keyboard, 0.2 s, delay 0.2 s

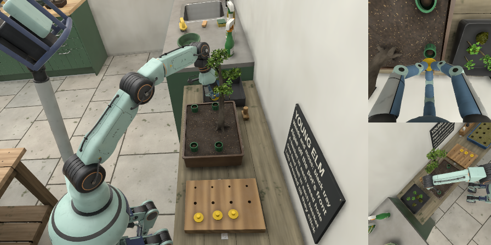R 63 739 982, 23 97 -6, 53 -8 84, 8, tips 0 -13 146, 10 5 146, -11 5 147. Base. Camera 911, -8 68 73, 99 12 0

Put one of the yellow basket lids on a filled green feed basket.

> f13 w1 x8
